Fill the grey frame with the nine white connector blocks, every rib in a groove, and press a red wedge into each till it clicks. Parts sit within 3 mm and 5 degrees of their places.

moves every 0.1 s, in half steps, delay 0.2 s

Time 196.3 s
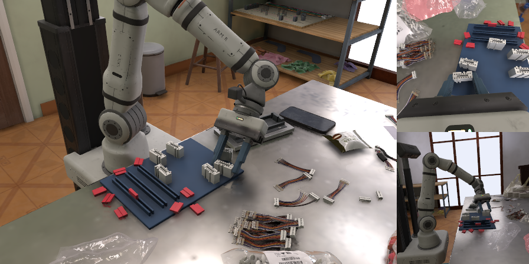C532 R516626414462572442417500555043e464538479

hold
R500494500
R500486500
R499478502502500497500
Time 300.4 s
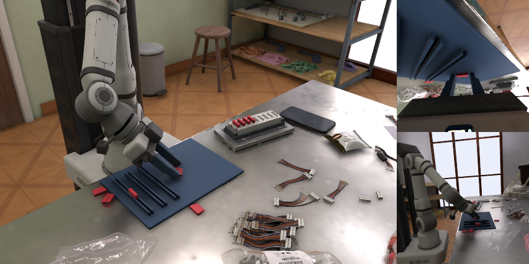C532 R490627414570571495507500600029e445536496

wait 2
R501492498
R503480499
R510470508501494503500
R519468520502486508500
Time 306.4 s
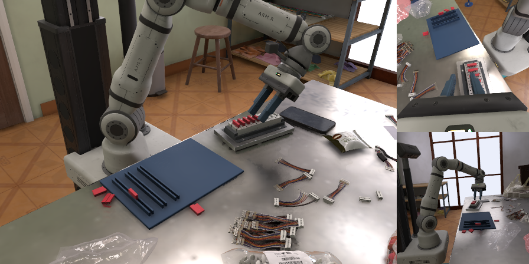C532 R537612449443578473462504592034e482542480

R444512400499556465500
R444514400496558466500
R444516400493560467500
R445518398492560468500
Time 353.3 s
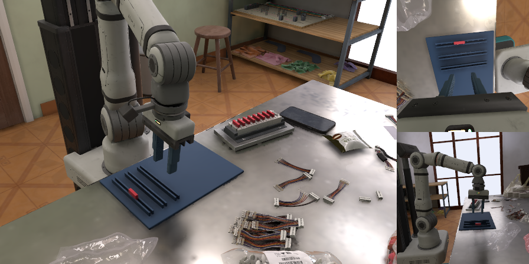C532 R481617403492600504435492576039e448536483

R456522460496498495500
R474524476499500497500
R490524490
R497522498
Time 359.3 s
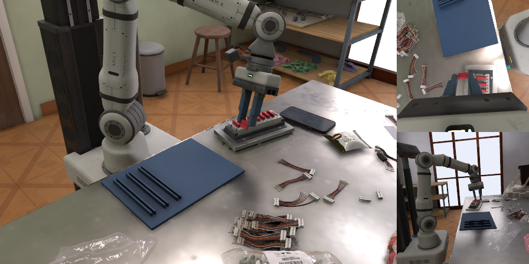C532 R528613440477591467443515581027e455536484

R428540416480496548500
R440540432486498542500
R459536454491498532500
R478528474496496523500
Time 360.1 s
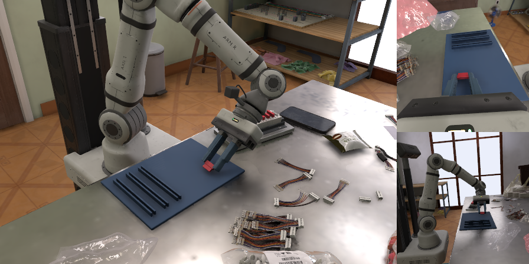C532 R508626417441563450435500576027e470539477

hold
R500502500
hold
hold
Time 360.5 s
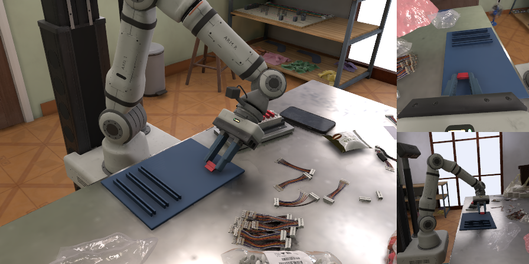C532 R509626418442564449434501576027e470539477

R500500500500500500513
hold
hold
hold
R500498500
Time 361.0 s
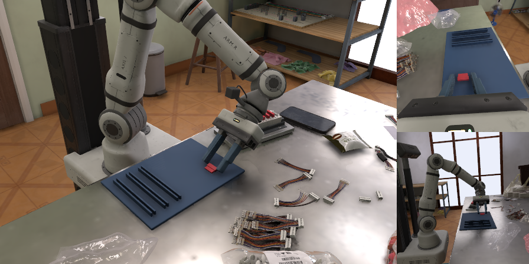C532 R509627418442564449434501576040e470539477

R500490500
R498478499
R498466499
R500460500
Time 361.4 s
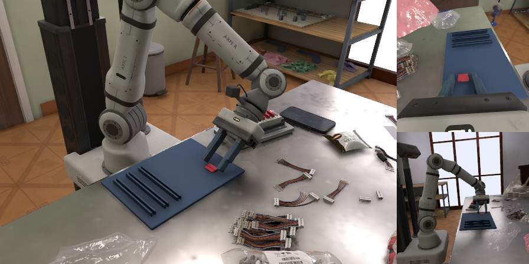C532 R509625418442564449434500576040e470539477

R500464500
R500474500
R500484500
hold
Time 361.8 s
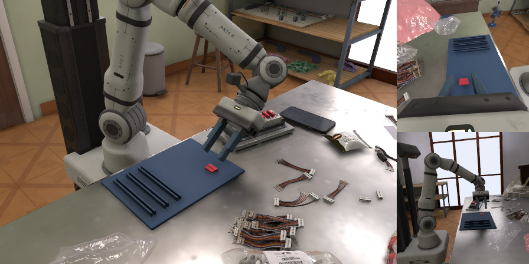C532 R509618417442564449434501575040e466538478

hold
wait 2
R500488500
R500474500
R500466500
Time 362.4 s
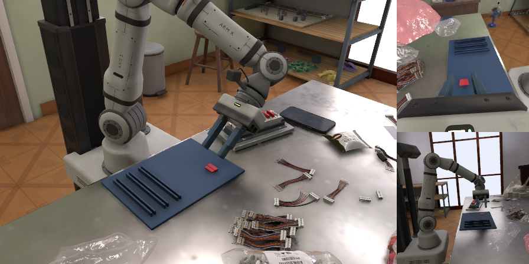C532 R509616417442564449434501576040e465538479

R500468500
R500480500
hold
hold
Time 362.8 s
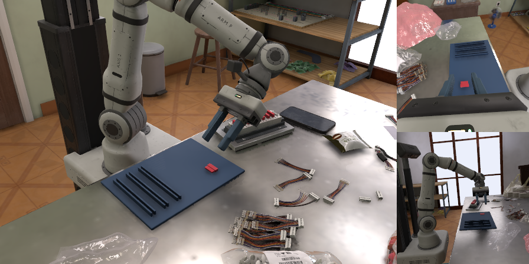C532 R509611418442564449434501575040e463537480

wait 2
R497502498499500502497
R494506494501502503500
R493506492
R493506492500504500500
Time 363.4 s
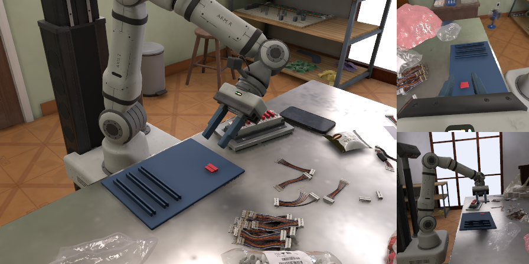C532 R509610417442564449434500576040e463537480

R493502496498502495500
R497502498499502490500
R496520503501502489500
R499546502503500490500
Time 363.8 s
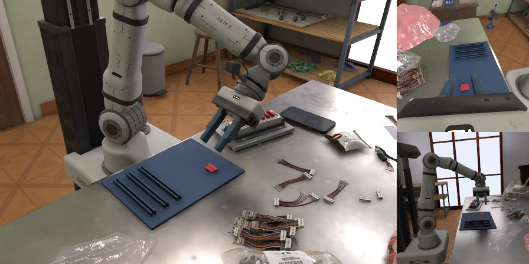C532 R507611416441564451436501577037e463537479

R497556501505500498500
R501550503505500503500
R511522509502496501500
R516496516500494496500
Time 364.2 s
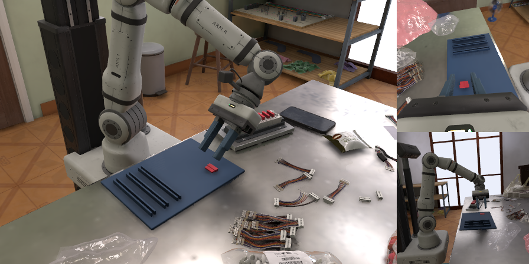C532 R507618416445568452437503577037e463538479

R513492514498494495500
R510506508499496497500
R505518503
R502524501
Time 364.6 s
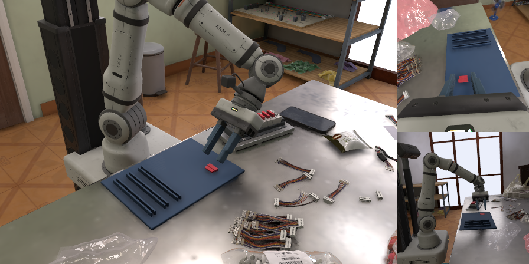C532 R509621418447569451434503575037e464538479

R500516500
hold
hold
hold
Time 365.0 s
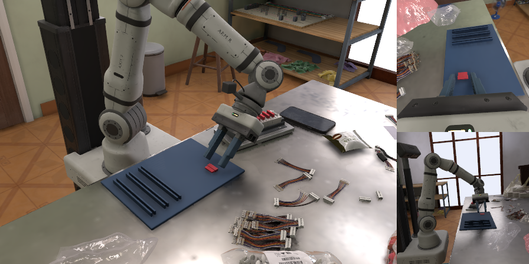C532 R510625419448569450434503575037e466538479

hold
R500486500
R500470500
R500448500
R500436500
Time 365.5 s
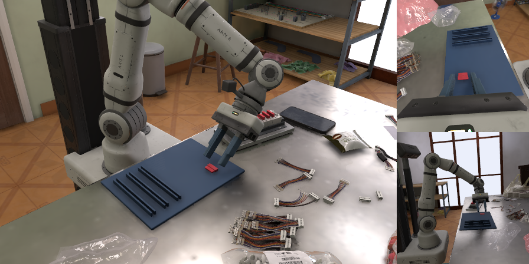C532 R510623419448569450434504575037e465538479

R500444500
R500462500
R500480500
hold
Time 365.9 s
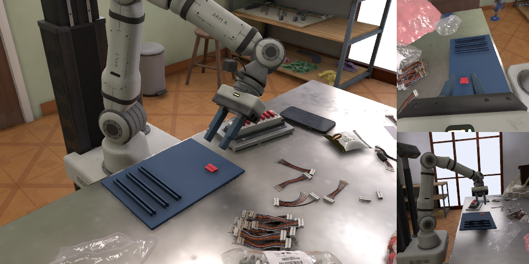C532 R510611419448569450434504575037e461537481

hold
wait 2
R498498499497500496500
R497502496
R497524496496502500500
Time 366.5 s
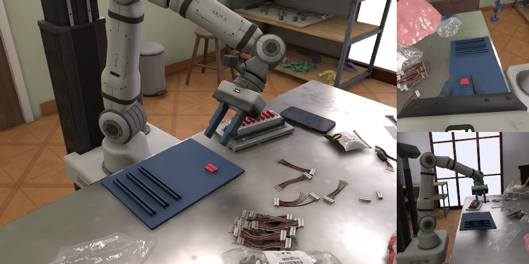C532 R510610419448569450434504575037e460537481

R497548496496502507500
R496560495499502511500
R496562495500502512500
R499548497500502509500
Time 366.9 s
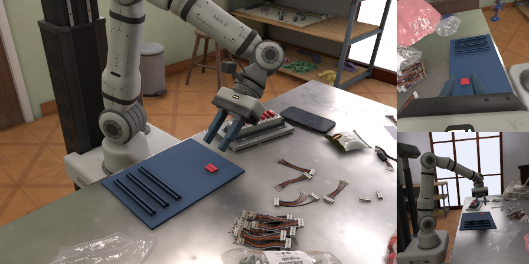C532 R509614418447568449434505575037e462537480

R500528500502500505500
R499512502
hold
hold
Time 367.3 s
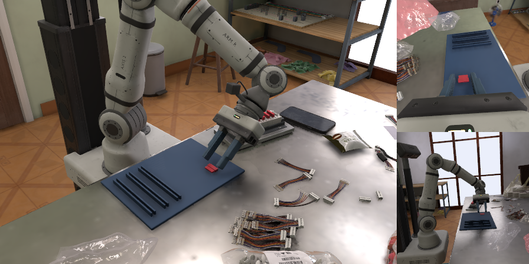C532 R509625418442564450435501576037e469539477

hold
hold
R500506500
R500514500500498500463
hold
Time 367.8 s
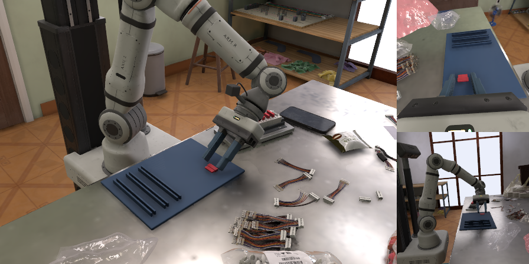C532 R509625418442564450435500576037e470539477

hold
hold
hold
R498490499
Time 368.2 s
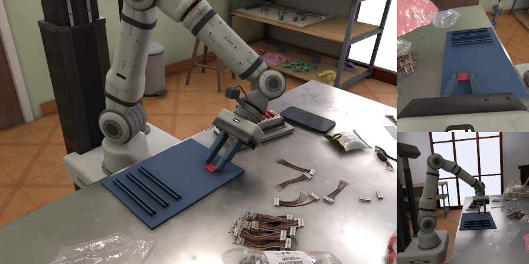C532 R509627418442564449434500575027e470539477

R500478500498500499500
R503468502495502493500
R508464507492508486500
R514464517481520476500
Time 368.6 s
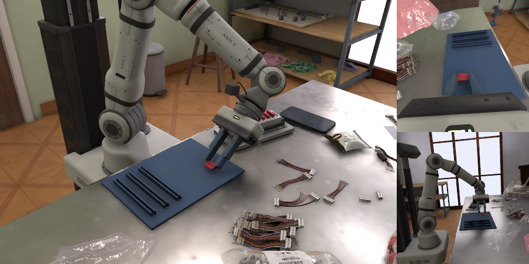C532 R509624418443564449434501575027e469539477

R524466527472534464500
R532470536465546455500
R538474542463554452500
R541480546463558452500
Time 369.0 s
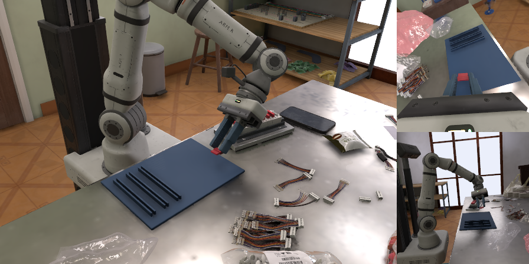C532 R513616422447567448452527584027e465538480

R540484547463560452500
R540486547465562453500
R540486547465564453500
R541490546465564455500
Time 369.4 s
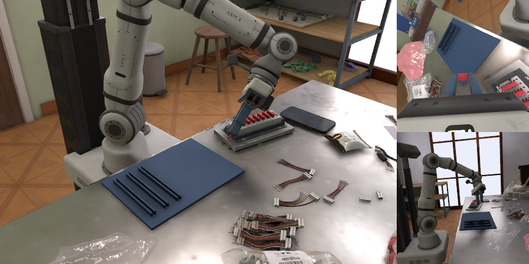C532 R522612432450571450504559580027e466538482

R541492546464564457500
R541494546466566458500
R540494547466568458500
R540496547465568460500
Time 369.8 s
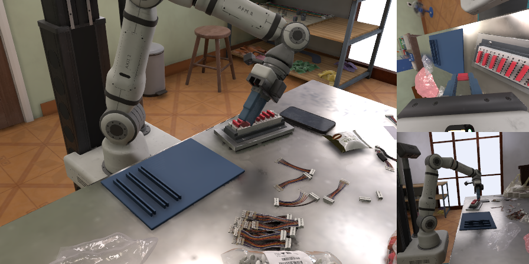C532 R531610442451574454557567548027e471539483

R540496547464570462500
R543498547465570464500
R543500547466570467500
R542502548466570467500
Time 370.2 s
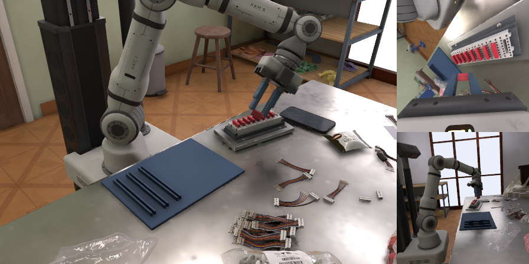C532 R540609452450577459585552494027e478541484

R540504547463572468500
R541508546463570472500
R539512545465566476500
R532516536471556482500
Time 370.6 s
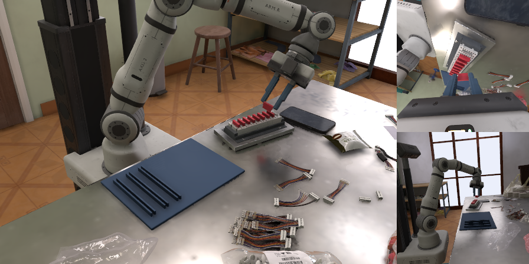C532 R549609462448578465576523439027e487544485

R522518526477542487500
R513522514487524495500
R505520507
R502512501500502500500
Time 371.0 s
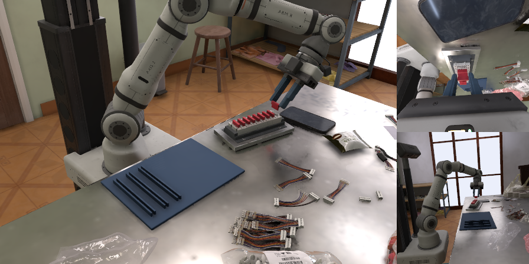C532 R555613469445578469550501413027e496549487

hold
hold
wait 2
R499506502
R499510502501498503500
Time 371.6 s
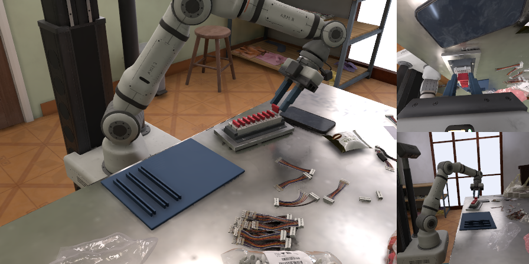C532 R556615469444577470548500412027e497550487

R500514500
R500512500499500502510
R498508499500500500507
hold
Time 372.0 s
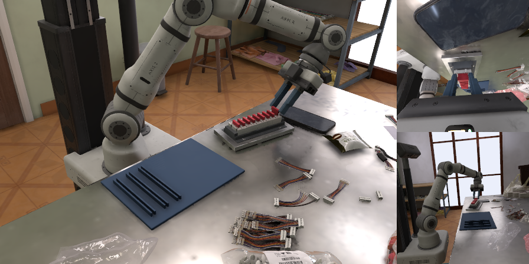C532 R556618469444577469549501413027e498550487

hold
R502498501
R500490500
R500480500
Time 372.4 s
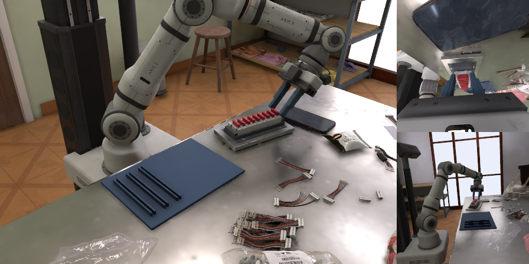C532 R555618469444577469549501413034e498551487

R499478493
R499482486
R500492475
R500502470
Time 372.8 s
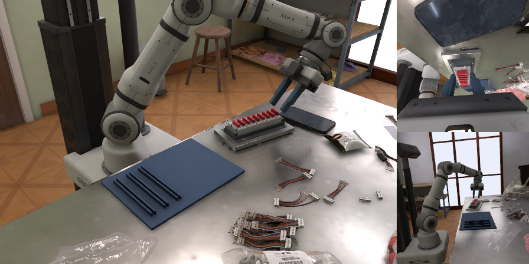C532 R555615468444577469549501413034e498550487

R501512478
R499518493
R498518499
R500520500
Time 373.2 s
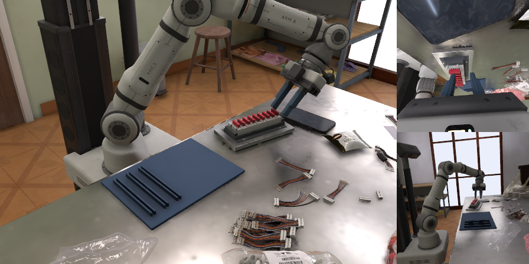C532 R555615464444577470549501413034e498550485

R500520500
hold
hold
R498512499
R498504499
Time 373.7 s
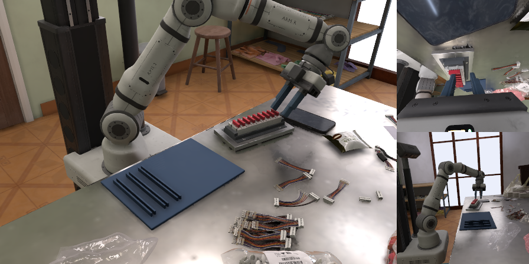C532 R556616464443576470549502413033e499551485

R498494499
R498482499499500497540
R500460500503500490540
R502444501508500482540
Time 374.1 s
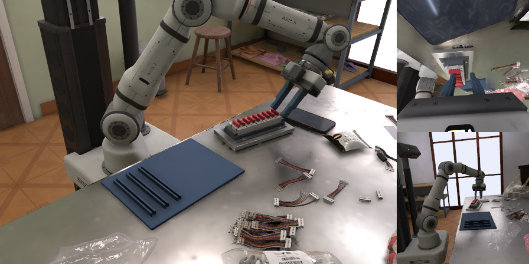C532 R555615464443577470549502413034e498551485

R500434500518500469540
R500432500522500460540
R497434501521500462500
R500444500518500469500
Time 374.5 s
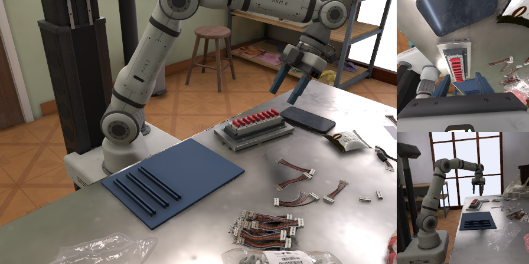C532 R556603464458588477549501413064e490546484

R500460500511500481500
R500472500505502491500
R502488501
hold
